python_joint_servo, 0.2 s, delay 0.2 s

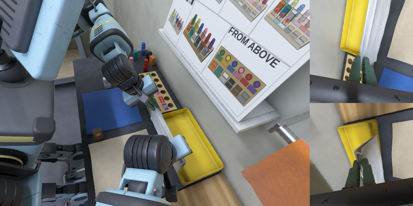R joints 144 67 -94 127 -100 73 -30, 519 -269 975, 56 14 -82, -83 0 -56, 8. L joints 149 8 -99 103 -101 74 7, 516 -68 971, 55 -14 -83, -83 0 -55, 7. Torso joints 311. Base. Camera 348 -407 1440, 29 58 -77, 93 -35 9
right.servo_j([2.516, 1.172, -1.642, 2.211, -1.748, 1.275, -0.522])
right.gripper.move(0.008)
left.servo_j([2.605, 0.133, -1.728, 1.801, -1.756, 1.289, 0.119])
left.gripper.move(0.007)
torso.move(0.311)
base.move(0.000, 0.000, 0.000)

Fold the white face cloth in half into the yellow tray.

right.servo_j([2.473, 1.165, -1.701, 2.138, -1.936, 1.119, -0.544])
left.servo_j([2.571, 0.086, -1.798, 1.706, -1.940, 1.226, 0.123])
left.gripper.move(0.004)
